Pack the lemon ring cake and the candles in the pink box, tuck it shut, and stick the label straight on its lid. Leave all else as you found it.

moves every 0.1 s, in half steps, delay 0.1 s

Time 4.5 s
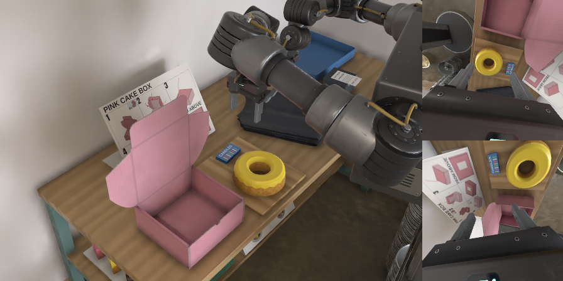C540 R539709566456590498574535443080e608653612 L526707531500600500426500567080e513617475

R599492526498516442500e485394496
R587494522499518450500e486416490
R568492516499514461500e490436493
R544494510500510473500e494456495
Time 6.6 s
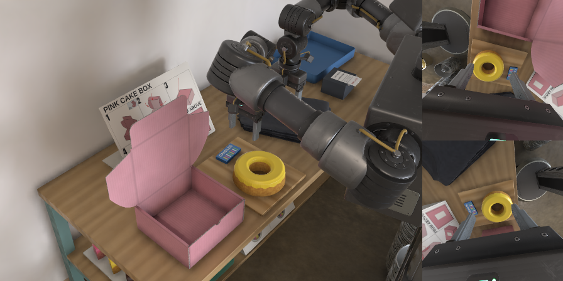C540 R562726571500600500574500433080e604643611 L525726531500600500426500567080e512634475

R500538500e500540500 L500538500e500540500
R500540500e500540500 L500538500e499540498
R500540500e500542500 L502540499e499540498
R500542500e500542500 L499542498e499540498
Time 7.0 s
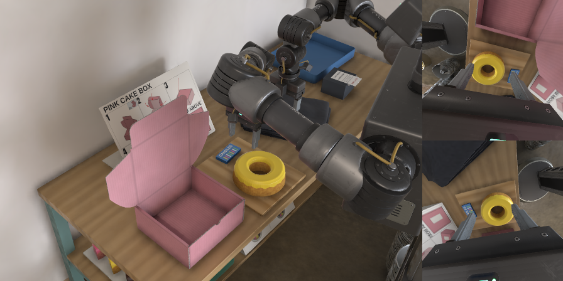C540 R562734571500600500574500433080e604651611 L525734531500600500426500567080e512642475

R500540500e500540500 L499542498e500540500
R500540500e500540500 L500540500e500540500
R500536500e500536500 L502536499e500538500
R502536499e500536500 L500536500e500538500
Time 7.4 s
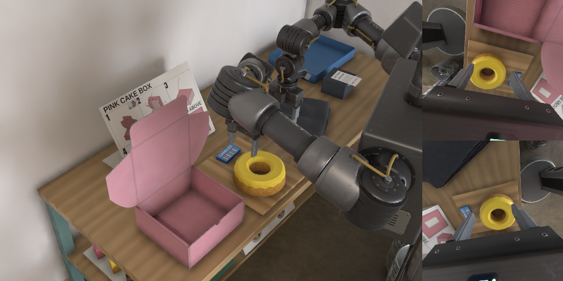C540 R562742571500600500574500433080e604659611 L525742531500600500426500567080e512650475

R500536497e500538500 L500538500e500538500
R500538497e500540500 L500538500e500538500
R500538500e500538500 L500536500e499538498
R500538500e500536500 L500536500e499538498
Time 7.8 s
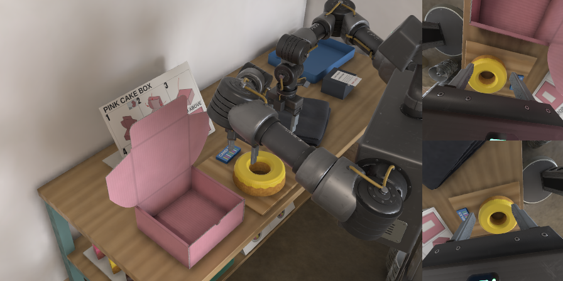C540 R562749571500600500574500433080e604667611 L525749531500600500426500567080e512657475

R500538500e500538500 L500538500e500538500
R500538500e500538500 L502538499e500538500
R500534500e500536500 L500536500e500536500
R500534500e500536500 L500534500e499534498
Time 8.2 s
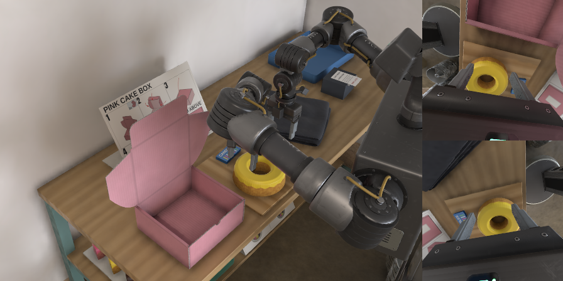C540 R562757571500600500574500433080e604674611 L525757531500600500426500567080e512665475

R500534500e500534500 L499534498e499534498
R500534500e500534500 L502534499e500534497
R500528500e502532499 L500528500e500532497
R502518499e502524499 L500518500e502522499
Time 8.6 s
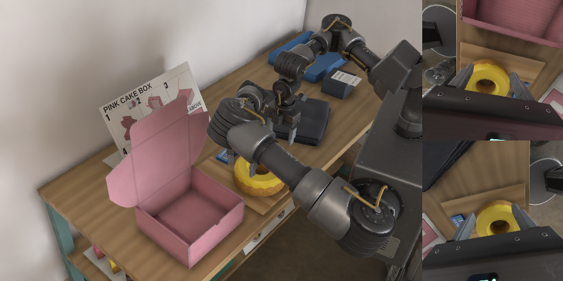C540 R562764571500600500574500433080e604681611 L525764531500600500426500567080e512672475

hold
hold
R499500498
hold
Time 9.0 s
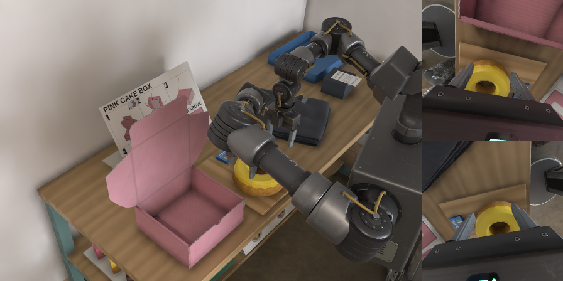C540 R562765571500600500574500433080e605684611 L525765531500600500426500567080e513674475

L500502500
hold
R500510500 L500510500
R502522499e495498496 L500522500500502500500
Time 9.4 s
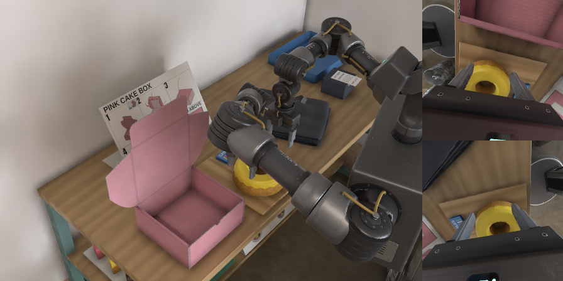C540 R562765571500600500574500433080e605684611 L525765531500600500426500567080e513674475

R502546499e492496496 L500546500
R500568500e485502493 L500570500
R497584500e480516492 L500586500
R497588500e477532492 L501588502
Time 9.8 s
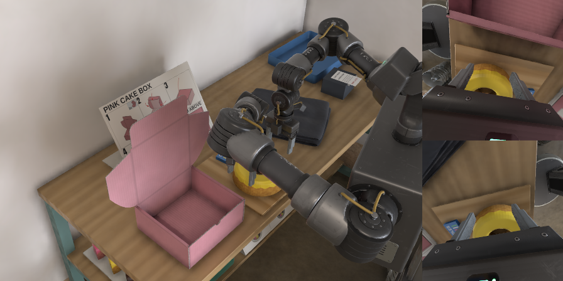C540 R562775571500600500574500432080e603684610 L525775531500600500426500568080e512680476

R496578498500500500500e477538492 L502578503
R495560493e484540494 L509560506
R491538487 L511538512
R486518480 L517518517
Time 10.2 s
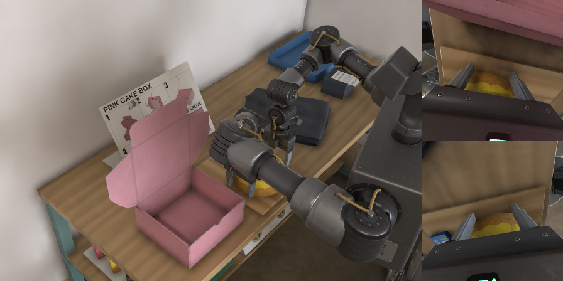C540 R561790570500600500574500433080e598690609 L526790532500600500426500568080e513691479

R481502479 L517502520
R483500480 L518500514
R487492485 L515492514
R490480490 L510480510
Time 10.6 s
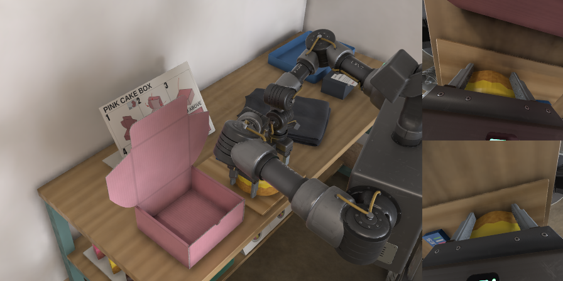C540 R558791567501600501574500432080e594693606 L529791535499600499426500568080e516694482

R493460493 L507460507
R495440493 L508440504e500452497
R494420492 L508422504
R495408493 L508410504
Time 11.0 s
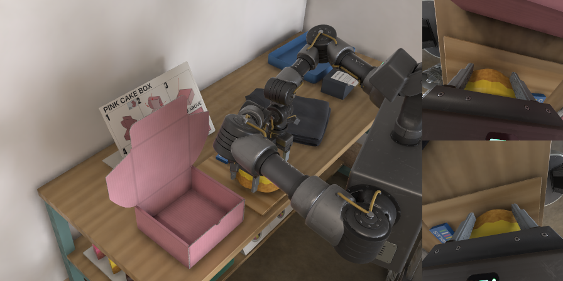C540 R558783567501600501574500432081e594688606 L529783536499600499426500568082e517689482

R495406493e517422496 L508406504
R494404495e516410488 L506402505
R495414493e516422488 L506416505
R495434493 L506436505
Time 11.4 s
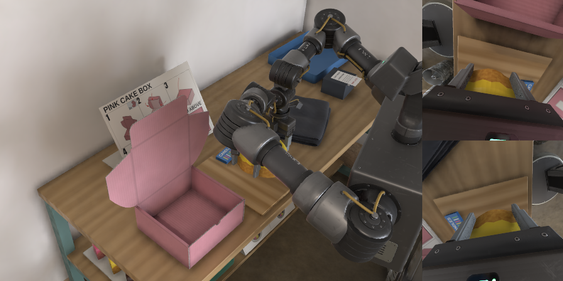C540 R558765567501600501574500432080e597674605 L529765536499600499426500568080e517677480

R495460493 L508460504
R494480495
R495492493
hold
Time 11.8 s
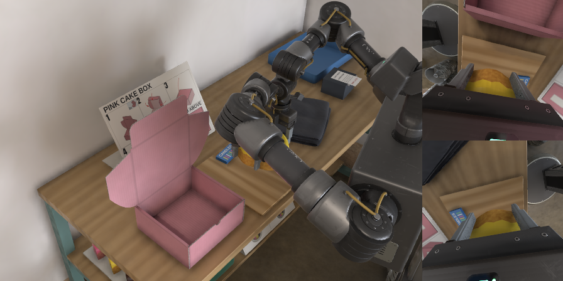C540 R558759567501600501574500432080e599667604 L529759536499600499426500568080e517671479

hold
R488494486 L498494497
R475494476 L486496488
R454496459 L465496471
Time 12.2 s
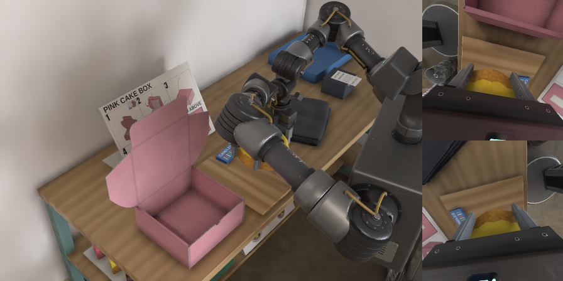C540 R557759567501600501574500432080e599667604 L528759535499600499426500568080e517671478

R435496443 L448498454
R419496430 L428496440
R406494419e415494428 L419496430
R403494414 L415496428
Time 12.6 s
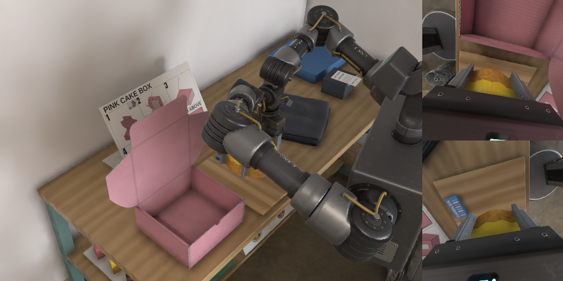C540 R545759557501600501574500432080e588668597 L516759525499600499426500568080e509671470

R403494414 L415496428e451488417
R404496413 L415496428e459486421
R404496416 L415494428
R404496416 L415494428
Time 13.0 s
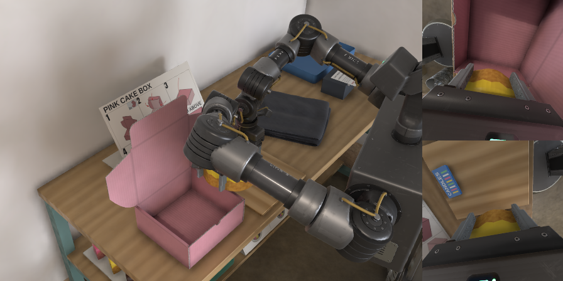C540 R527759542502600501574499432080e571668581 L498759510500600499426500568080e499669454

R403494414 L412496428
R402494413 L412496428
R406498415 L415498428
R417512424 L426512437
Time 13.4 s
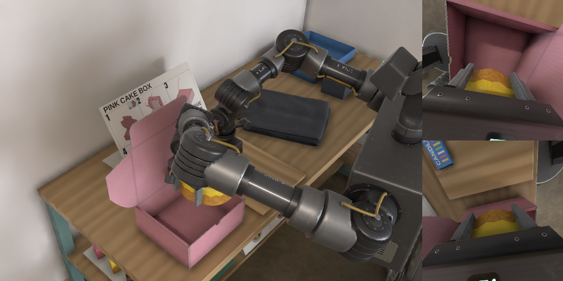C540 R509759527502600501574499432080e559670561 L480759495500600499426500568080e493669440

R432532438 L441532451
R457556460e475544434 L467556474
R479572481 L491570494
R495578493 L505580507e493548510
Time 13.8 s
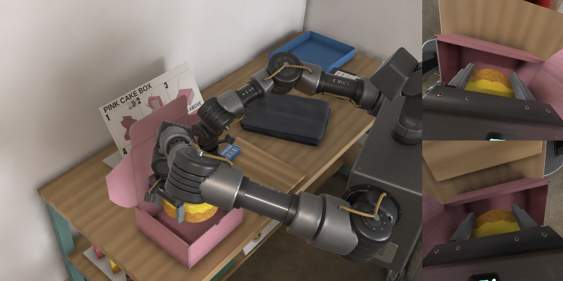C540 R498767517502600501574499432080e551677542 L469767485500600499426501568080e490673433

R498578494 L507580507e495546513
R498572494 L507572507e495546511
R496566491 L506566505
R497552492 L505552507
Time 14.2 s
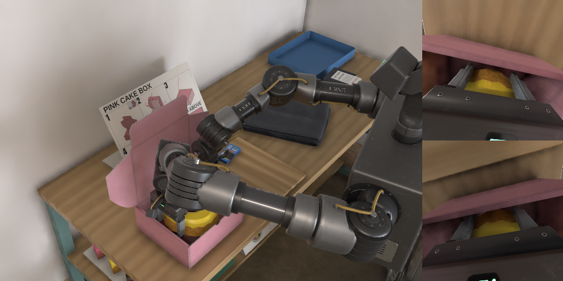C540 R498783518501600501574500432080e550688540 L469783485500600499426501568080e489683435

R495540493 L507540507
R497526495 L509526509
R498520494 L509520509
R497508492 L507510507
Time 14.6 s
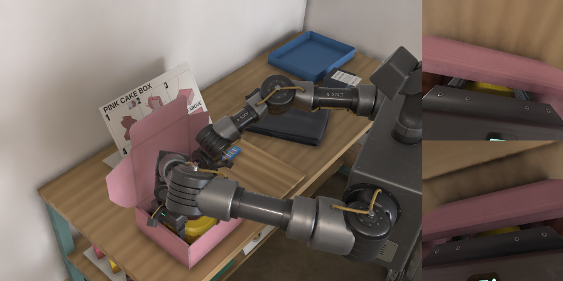C540 R498791518501600501574500432080e549695539 L469791485499600499426500567080e488690436

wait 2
R497498492
hold
R497498492498500501512 L505496507502500499512
R498496494 L502496503
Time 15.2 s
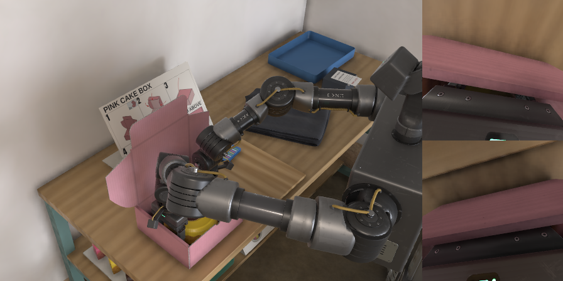C540 R498792517501600501574500432080e549696539 L469792485499600499426500568080e488691436

R500496497498500501528 L499496498502500499528
R503492500 L495494493
R507484503 L491488491
R509470509 L488474486
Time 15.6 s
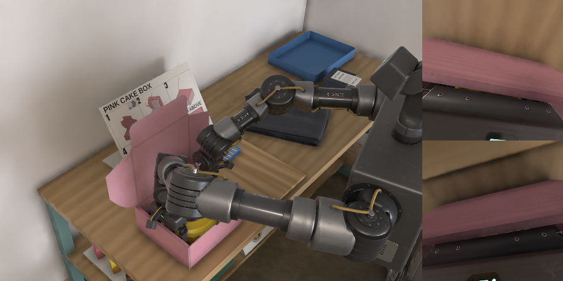C540 R498791518500600501574500432108e549696540 L468792485500600500426500568108e488691436

R510456510 L488460486
R507440510 L492444489
R506426505 L495430493
R502408503 L498414497e506438484
